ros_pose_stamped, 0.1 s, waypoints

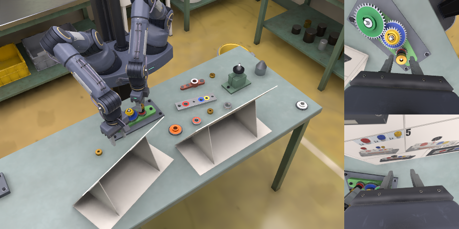R 544 -310 982, 0 0 -100, 25 -97 0, 47. L 390 -120 935, 0 0 -100, -69 73 0, 45. Base. Camera 1388 -551 2091, -56 34 -75, 54 84 -3
right_pose: {position: {x: 0.5436, y: -0.3097, z: 0.9822}, orientation: {x: -0.992, y: -0.128, z: 0.002, w: 0.001}}
right_gripper: {position: 0.0473}
left_pose: {position: {x: 0.3897, y: -0.1203, z: 0.9353}, orientation: {x: 0.370, y: -0.929, z: -0.001, w: 0.001}}
left_gripper: {position: 0.0448}
base: {forward: 0.0000, left: 0.0000, turn_left: 0.000}

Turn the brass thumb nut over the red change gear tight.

right_pose: {position: {x: 0.5428, y: -0.3102, z: 0.9817}, orientation: {x: -0.992, y: -0.129, z: -0.001, w: -0.001}}
left_pose: {position: {x: 0.3893, y: -0.1203, z: 0.9350}, orientation: {x: 0.591, y: -0.807, z: -0.002, w: 0.001}}
base: {forward: 0.0000, left: -0.0006, turn_left: 0.000}
